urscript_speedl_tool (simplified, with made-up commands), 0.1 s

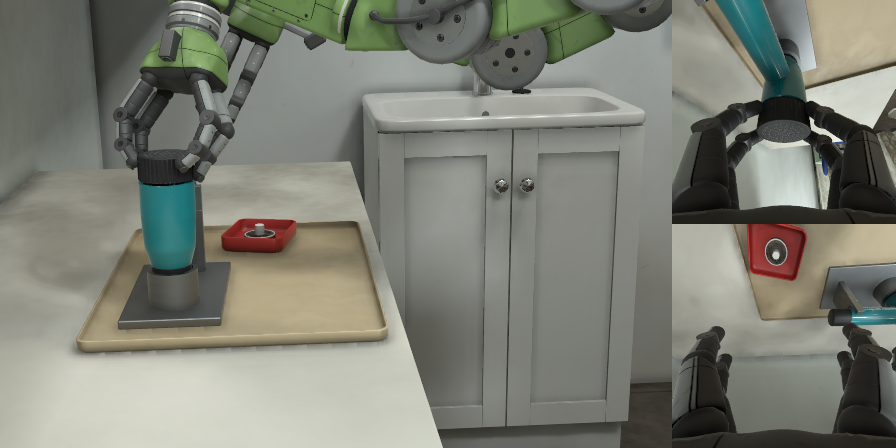R -152 180 1309, -44 90 -1, 2 0 -100, 126, tips 18 -75 147, 18 74 146, -18 74 147, -18 -74 146. L -188 213 1062, -17 87 -47, 94 0 -34, 43, tips 19 29 146, 18 -30 145, -18 -29 146, -18 30 146. Base. Camera 384, -1 26 97, 100 2 0

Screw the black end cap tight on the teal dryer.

right: speedl(in_tool([0.000, 0.000, 0.000, 0.00, 0.00, 0.00]), a=5)
right: rq_move(0)
right: set_thumb([0.000, 0.000, 0.000])
right: set_index([0.000, 0.000, 0.000])
right: set_middle([0.000, 0.000, 0.000])
right: set_ring([0.000, 0.000, 0.000])
left: speedl(in_tool([0.004, 0.004, 0.007, 0.63, 0.02, 1.13]), a=5)
left: rq_move(197)
left: set_thumb([0.000, 0.000, 0.000])
left: set_index([0.000, 0.000, 0.000])
left: set_middle([0.000, 0.000, 0.000])
left: set_ring([0.000, 0.000, 0.000])
set_base([0.000, 0.000, 0.00])
